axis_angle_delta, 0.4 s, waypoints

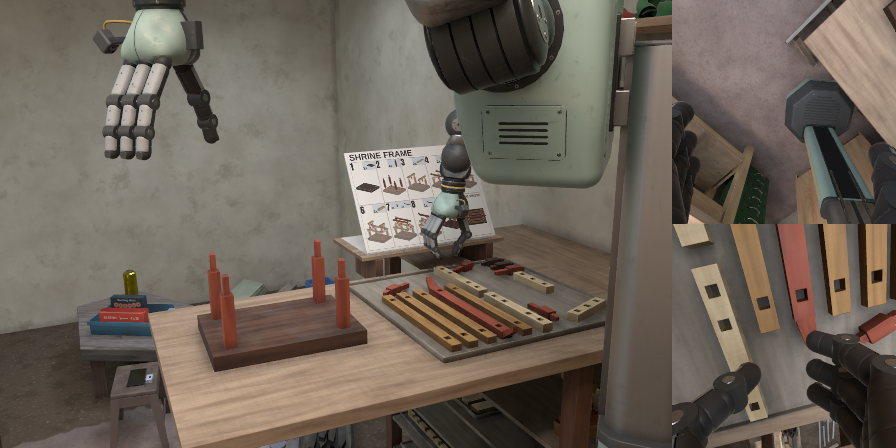R 341 -554 113, 9 9 -99, 75 65 12, 34, tips 0 -27 145, 23 25 147, 0 25 147, -23 25 147. L 429 315 485, 0 0 -100, 0 -100 0, 126, tips 0 76 145, 23 -74 147, 0 -74 147, -23 -74 147. Base. Camera -80 901 559, 43 -87 -24, -90 -44 -3

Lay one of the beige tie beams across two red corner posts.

right position: -1.3 -5.1 -2.2; rotation: -0.50 0.44 0.75 10.7; thumb: 0.0 0.0 0.1; middle: 0.0 0.0 0.0; ring: 0.0 0.0 0.0
left position: 0.0 0.0 0.0; rotation: -0.72 -0.69 0.02 0.1
base: 0.0 0.0 0.0
